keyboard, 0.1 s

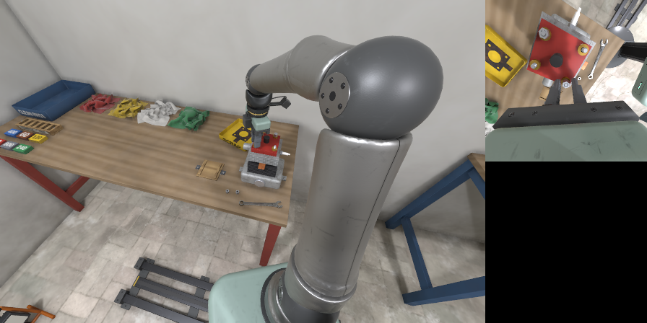R 47 459 504, 0 100 0, 28 0 -96, 21. Head -10 48. Camera 681, 0 75 66, 100 0 0

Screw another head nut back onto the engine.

> d1 q12
